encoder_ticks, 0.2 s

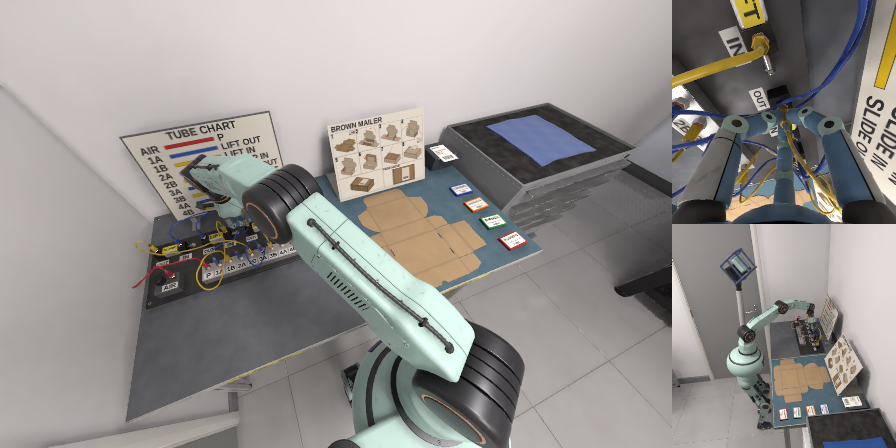R joints -31 61 50 -13 63 81, 610 322 80, 13 -12 -98, 71 -69 17, 5, tips 0 -9 146, 9 6 147, -8 6 147. Torso joints 315. Base. Head -20 53. Camera 37 184 709, 57 -21 -80, -34 -94 0
1695,2744,2612,1895,2765,2970,5,0,-9,146,9,6,147,-8,6,147,315,0,0,2048,1820,2652

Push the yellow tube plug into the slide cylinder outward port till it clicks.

1696,2759,2606,1894,2759,2970,46,0,23,122,-30,-17,107,31,-18,106,315,0,0,2048,1820,2652
